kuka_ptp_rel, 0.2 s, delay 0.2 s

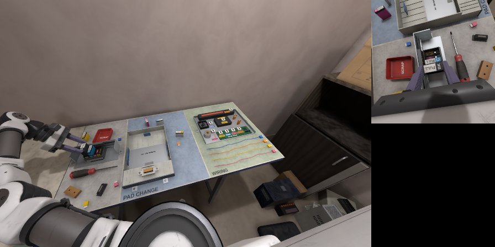R joints -68 89 88 44 62 104 110, 721 378 106, 0 -54 -84, -100 0 1, 47. Torso joints 629. Base. Camera 249 -21 604, 69 -18 -70, -26 -97 0

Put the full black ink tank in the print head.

PTP_REL {A1 0.01, A2 -0.85, A3 0.32, A4 -0.03, A5 0.46, A6 -0.70, A7 0.44}
GRIP(36.9)
